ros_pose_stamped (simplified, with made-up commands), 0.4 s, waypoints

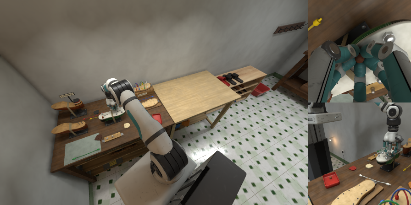R 750 -55 134, 1 0 -100, -95 31 -1, 11, tips 0 -14 147, 13 -3 146, 8 10 146, -7 11 146, -13 -4 146. Base. Camera 2 133 978, 49 -45 -75, -68 -74 0
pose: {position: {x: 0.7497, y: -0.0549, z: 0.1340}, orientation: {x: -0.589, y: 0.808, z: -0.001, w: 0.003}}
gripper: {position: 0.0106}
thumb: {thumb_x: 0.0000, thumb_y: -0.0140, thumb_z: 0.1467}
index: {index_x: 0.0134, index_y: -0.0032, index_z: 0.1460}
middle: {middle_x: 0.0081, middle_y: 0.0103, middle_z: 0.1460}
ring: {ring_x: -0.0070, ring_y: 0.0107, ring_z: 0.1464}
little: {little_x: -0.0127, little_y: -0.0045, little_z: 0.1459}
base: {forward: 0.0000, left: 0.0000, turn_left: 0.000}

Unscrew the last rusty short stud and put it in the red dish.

pose: {position: {x: 0.7159, y: -0.0870, z: 0.1736}, orientation: {x: -0.569, y: 0.822, z: 0.000, w: 0.000}}
gripper: {position: 0.0000}
thumb: {thumb_x: 0.0010, thumb_y: -0.0022, thumb_z: 0.1400}
index: {index_x: 0.0012, index_y: -0.0014, index_z: 0.1389}
middle: {middle_x: -0.0006, middle_y: -0.0010, middle_z: 0.1374}
ring: {ring_x: 0.0000, ring_y: -0.0013, ring_z: 0.1384}
little: {little_x: 0.0002, little_y: -0.0028, little_z: 0.1386}
